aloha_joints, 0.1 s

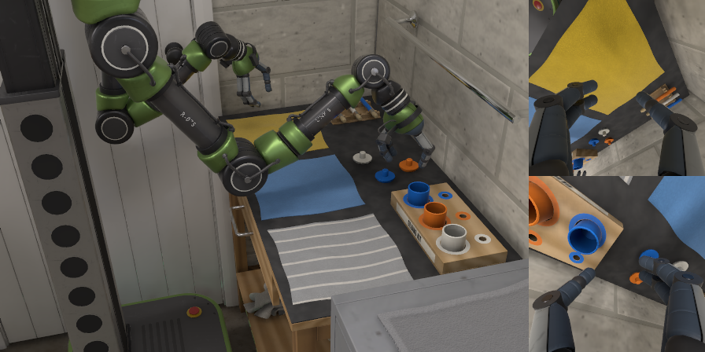R joints -6 27 99 -26 -90 -127, 672 -196 918, 20 14 -97, -63 78 -2, 61, tips 0 -40 145, 12 39 146, -12 39 147. L joints -4 -15 147 -28 -81 -140, 428 252 919, 34 0 -94, 72 64 26, 54, tips 0 36 146, 12 -35 146, -12 -35 146. Torso joints 543. Base. Camera 112 -1330 1649, 17 83 -53, 97 -22 -5
[-0.068, -0.269, 2.561, -0.488, -1.410, -2.440, 0.43, 0.000, 0.036, 0.146, 0.012, -0.035, 0.146, -0.012, -0.035, 0.146, -0.097, 0.466, 1.723, -0.461, -1.574, -2.216, 0.48, 0.000, -0.040, 0.145, 0.012, 0.039, 0.146, -0.012, 0.039, 0.147, 0.543, 0.000, 0.000, 0.000]

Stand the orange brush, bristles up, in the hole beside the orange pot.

[-0.068, -0.269, 2.560, -0.488, -1.409, -2.440, 0.43, 0.000, 0.036, 0.145, 0.012, -0.035, 0.146, -0.012, -0.035, 0.146, -0.199, 0.452, 1.741, -0.459, -1.562, -2.213, 0.49, 0.000, -0.040, 0.145, 0.012, 0.039, 0.146, -0.012, 0.039, 0.147, 0.543, 0.000, 0.000, 0.000]
